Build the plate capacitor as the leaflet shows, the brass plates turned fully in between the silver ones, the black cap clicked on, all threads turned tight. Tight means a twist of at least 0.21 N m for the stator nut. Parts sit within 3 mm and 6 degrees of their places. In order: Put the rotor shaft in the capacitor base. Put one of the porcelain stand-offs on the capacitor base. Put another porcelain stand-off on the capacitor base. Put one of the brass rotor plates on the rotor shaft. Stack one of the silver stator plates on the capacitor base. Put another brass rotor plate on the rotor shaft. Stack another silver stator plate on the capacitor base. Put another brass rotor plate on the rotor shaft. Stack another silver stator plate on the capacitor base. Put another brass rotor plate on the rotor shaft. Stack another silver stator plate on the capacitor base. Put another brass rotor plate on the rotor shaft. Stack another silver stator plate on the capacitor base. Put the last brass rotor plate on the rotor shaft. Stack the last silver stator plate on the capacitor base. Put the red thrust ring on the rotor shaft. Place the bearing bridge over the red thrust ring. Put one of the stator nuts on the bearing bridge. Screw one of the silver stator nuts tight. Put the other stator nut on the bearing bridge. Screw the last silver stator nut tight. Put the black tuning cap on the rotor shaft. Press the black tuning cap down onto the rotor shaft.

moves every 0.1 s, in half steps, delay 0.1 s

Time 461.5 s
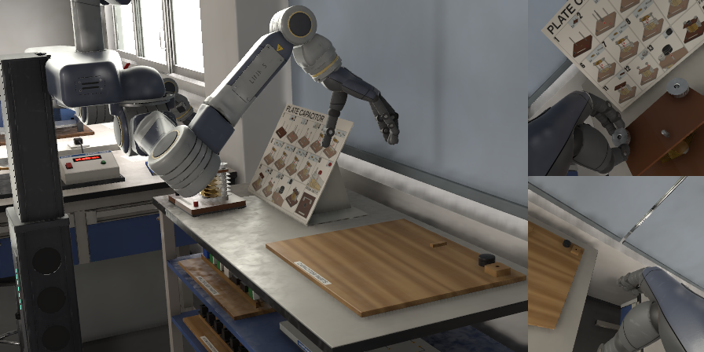C514 R536578610500600500599500514096t515488623i521606624m504606625r487607622l472604602e461576572 L449634846500600500403500477020t516471624i524435625m506437624r490458557l478459551e356576804

L499500497500598500500e575524533
L499500497499604502500
L499500497499608502500
L499500497499608502500e628486527
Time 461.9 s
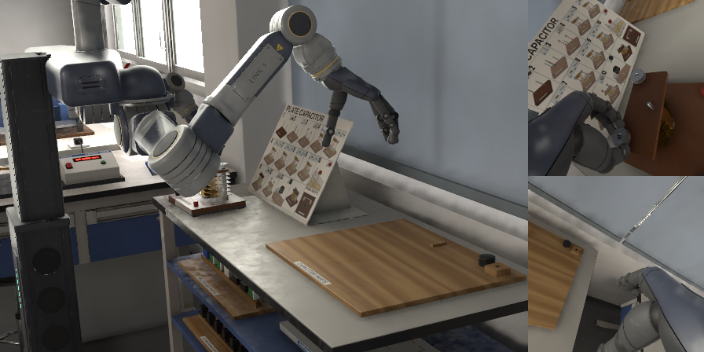C514 R536578610500600500599500514096t515488623i521606624m504606625r487607622l472604602e461576572 L449634846500600500411500546020t517470624i524435625m506436625r490458556l478458551e371583810

L500498496499576502500
L498498495499534502500
Lt496484495r500499499
hold
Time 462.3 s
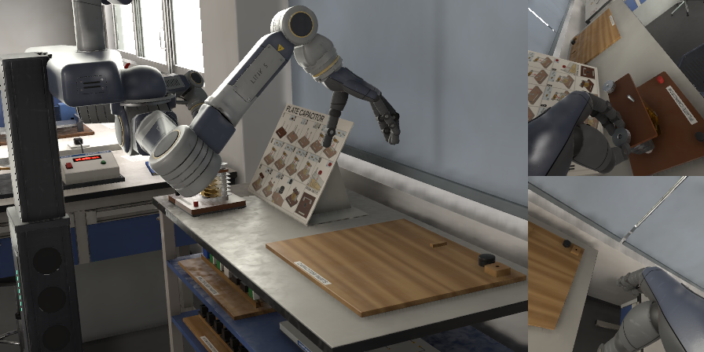C514 R537578610500600500599500514096t515488623i521606624m504606625r487607622l472604602e461576572 L449634846501600500447501585020t518471624i524435625m506437625r490458556l478458551e389581813

Lt496486496i499507498m500505498
L497500497501498503500t498494498i500503499m500502499
L497500497501496503500t501500500i500499500m500500499r500501500
L497500497499492502500t501502500i500498500m500498500
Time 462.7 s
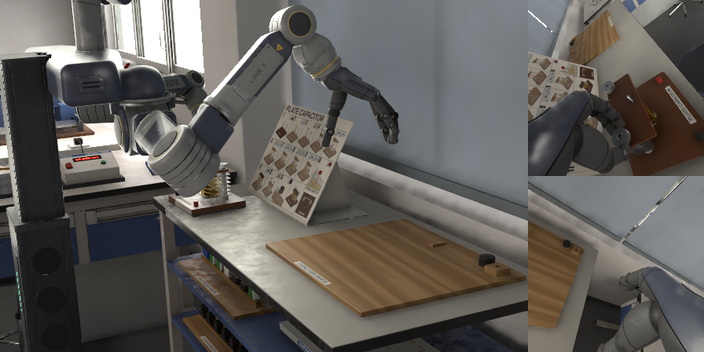C514 R536578610500600500599500514096t515488623i521606624m504606625r487607622l472604602e461576572 L449634846501600500447500585020t517471624i524435625m506437625r490457556l478458551e389581813

L497498497499488502500t501503500i500497500m500497500
L496500498500464500500t500503500i500496500m500496500e458502497
L497500501500430500500i500498500m500497500
L496498500500410500500i500499500m500497500r500500501l500500501
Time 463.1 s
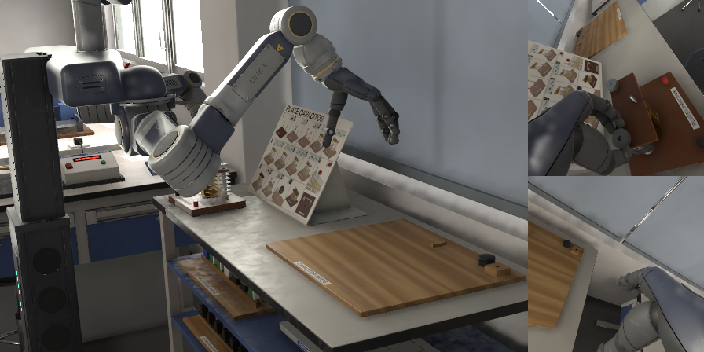C514 R536578610500600500599500514096t515488623i521606624m504606625r487607622l472604602e461576572 L449634846500600500435500576027t518475624i524432625m506433625r490458556l478458551e384582813

L496496498500406500500t499501500i500499500r500502503l501502503e401502468
L496496498503404499500t498501500r500501506l500501503
L498498499503404499500m500499501r500501504l501502505e428474471
L501498498501412498500r500500503
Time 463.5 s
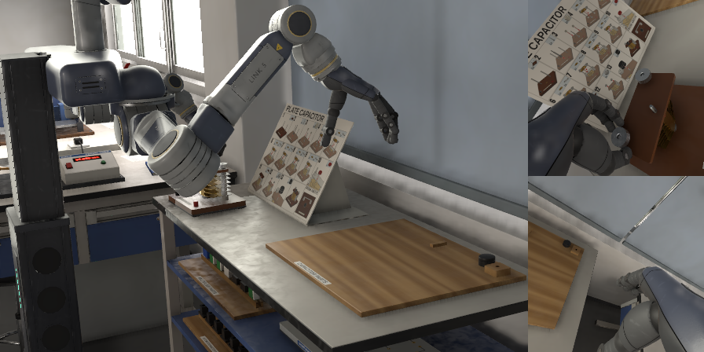C514 R536578610500600500599500514096t515488623i521606624m504606625r487607622l472604602e461576572 L449634846499600500402499517030t517476624i524430625m506431625r490459559l478460554e363582807

L501496498501420498500r500500502l500500503e468430484
L498496499501426498500r500500502l500500502
L496498498500432500500r500500502l500500502
L497500497500436500500r500500502
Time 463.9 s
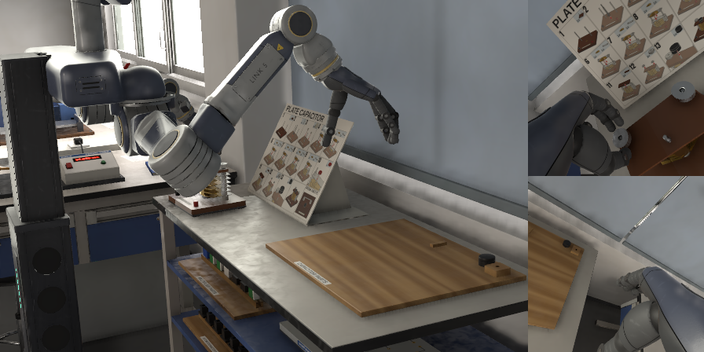C514 R536578610500600500599500514096t515488623i521606624m504606625r487607622l472604602e461576572 L449634846499600500410500457031t516476624i524430625m506430626r490459563l478460558e356569803

L499500497501434498500r500500502e521476507
L500500500499428497500e518532514
L499498502500422500500r500500501e532538522
L497496501500444500500
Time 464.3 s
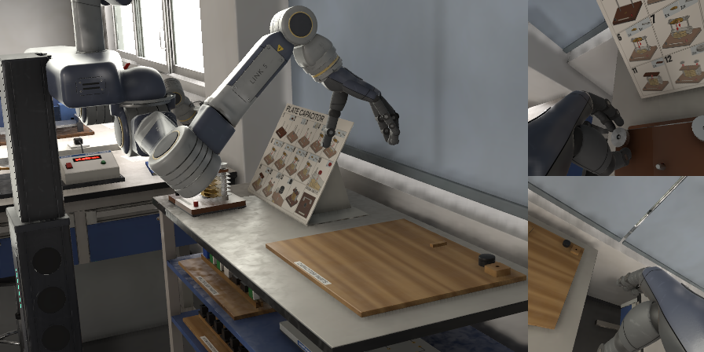C514 R536578609500600500599500514096t515488623i521606624m504606625r487607622l472604602e461576572 L449634845500600500442500419031t516476624i524430625m506430626r490459565l478461559e359564805

L500498500501476498500
hold
hold
L496498498499504502500t499498500i500502500m500503500
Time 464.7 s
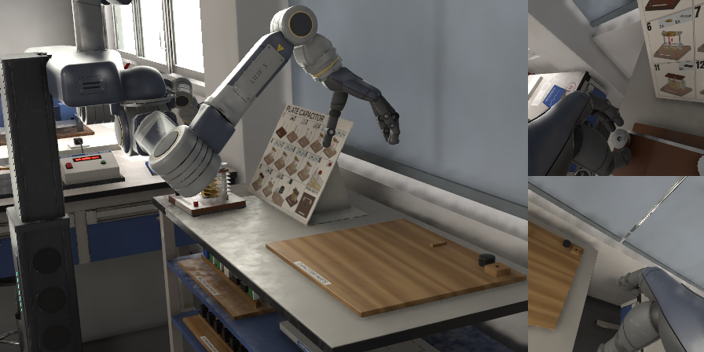C514 R536578610500600500599500514096t515488623i521606624m504606625r487607622l472604602e461576572 L449634845501600500464500407031t516476624i524430625m506430626r490459566l478461559e362566807

L496498498499506502500t499495500i500504500m500505500
L498498499500506500500m500505500
L498500499500506500500t500496500i500504500m500506500
L496500498500508500500t500501500i500504500m500506500
